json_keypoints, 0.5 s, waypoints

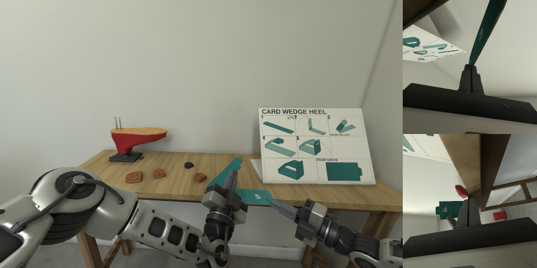R 511 -286 1, 79 61 0, 0 0 -100, 1. L 533 -147 105, 82 -44 38, 14 78 61, 1. Base. Camera 133 -10 376, 94 -10 -32, -10 -99 0
{"right": {"points": [415.4, -359.3, 1.3, 510.5, -286.1, 11.7, 510.6, -286.1, -9.0]}, "left": {"points": [435.0, -94.3, 59.9, 534.4, -138.8, 111.4, 531.4, -155.1, 98.8]}, "base": [0.0, 0.0, 0.000]}

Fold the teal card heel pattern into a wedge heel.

{"right": {"points": [415.5, -359.1, 0.8, 510.8, -286.2, 10.5, 510.8, -286.3, -9.5]}, "left": {"points": [436.3, -87.5, 57.1, 532.4, -149.6, 94.5, 530.6, -159.6, 77.3]}, "base": [0.2, 0.0, 0.000]}
